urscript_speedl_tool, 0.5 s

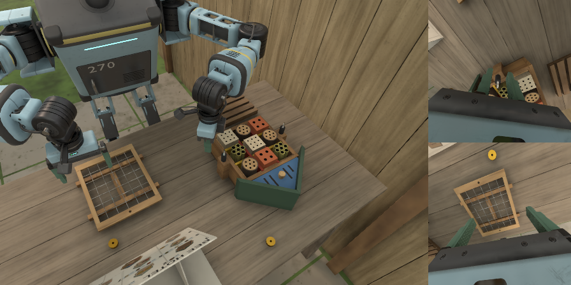R -333 652 427, 0 100 1, -90 0 -43, 110. L 2 682 552, 1 100 0, 21 0 98, 30. Base. Camera 1651, 2 77 63, 100 -2 0

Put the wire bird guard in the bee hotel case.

speedl(in_tool([0.001, 0.000, 0.000, 0.00, 0.00, 0.00]), a=5) # right
rq_move(0) # right
speedl(in_tool([0.206, -0.028, 0.089, -0.01, 0.00, 0.69]), a=5) # left
rq_move(185) # left
set_base([0.000, 0.000, 0.000])
